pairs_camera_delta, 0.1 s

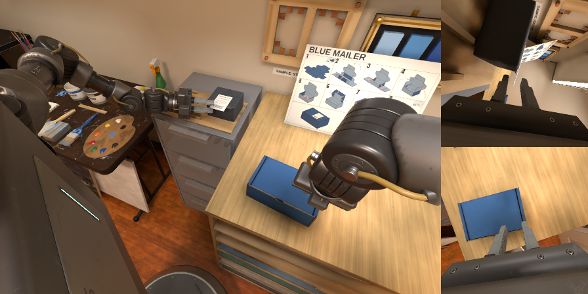R 227 110 495, 23 36 90, 85 39 -37, 31. L -39 -154 794, 99 8 11, 14 -65 -75, 26. Base. Camera 584, -3 -65 -76

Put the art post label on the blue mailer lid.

R: position x=+0 y=+0 z=+0 rotation rx=+0.0 ry=+0.1 rz=+0.0 | L: position x=+4 y=+0 z=+0 rotation rx=+0.0 ry=-0.1 rz=+0.0 grip=-26 | base forward=+0 left=+0 turn_left=+0.0
